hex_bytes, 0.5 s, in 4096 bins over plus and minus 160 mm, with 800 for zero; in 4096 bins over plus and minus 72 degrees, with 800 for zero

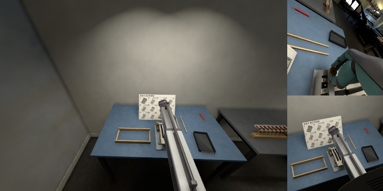R 266 759 648, -7 100 3, 84 8 -54, 20, tips 15 29 122, 23 63 123, 6 63 122, -8 29 71, -16 30 61. Base. Camera 872, 0 56 83, 100 0 0

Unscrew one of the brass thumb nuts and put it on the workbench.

80E7FB8007FE7871EEF308028447DB8037DF7F27FB7ED7F08037F87BD7F980D7E2800800800
